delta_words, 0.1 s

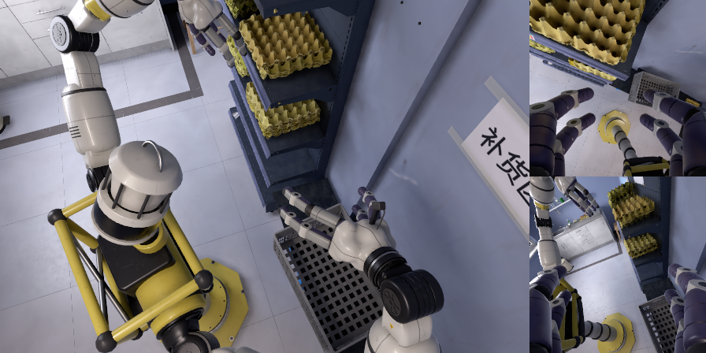R 154 852 377, -34 50 80, 92 35 17, 202, tips 29 -117 235, 29 116 235, -29 116 235, -29 -116 235. L -150 847 964, 37 93 0, 62 -25 -75, 100, tips 29 64 235, 29 -61 235, -29 -61 235, -29 61 235. Camera 2290, -1 88 47, 100 1 0

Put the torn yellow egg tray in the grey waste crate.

R near 1 L right 6 down 9 away 19 tipnear 2 ccw 9 tipright 1 close 12t500496500i500504500m500504500r500496500
